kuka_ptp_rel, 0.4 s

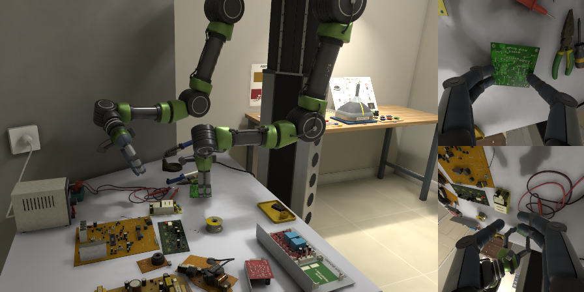R joints 18 14 81 68 -99 116, 528 -196 121, -17 52 -84, -47 -79 -40, 21, tips 0 -20 145, 12 19 146, -12 19 147. L joints -34 5 87 48 -101 84, 345 -78 30, -12 -8 -99, -72 -68 15, 54, tips 0 36 145, 12 -35 147, -12 -35 147. Torso joints 649. Base. Camera 1146 644 543, -73 -60 -31, -64 77 2

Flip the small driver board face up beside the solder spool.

R: PTP_REL {A1 0.01, A2 -0.06, A3 0.09, A4 0.01, A5 -0.01, A6 0.01}
R: GRIP(21.8)
L: PTP_REL {A1 0.55, A2 -0.74, A3 4.18, A4 1.38, A5 -1.94, A6 2.21}
L: GRIP(39.1)
